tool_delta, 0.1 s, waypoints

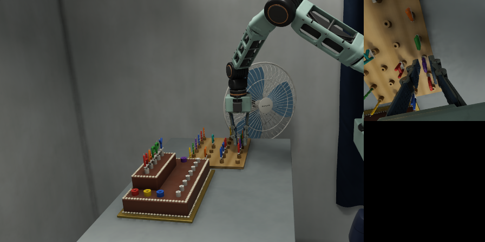R 193 472 1334, 0 100 0, 96 0 -27, 24. Base. Camera 539, -2 27 96, 100 8 0

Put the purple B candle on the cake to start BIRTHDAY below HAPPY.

R500499500500500500476 B500500500
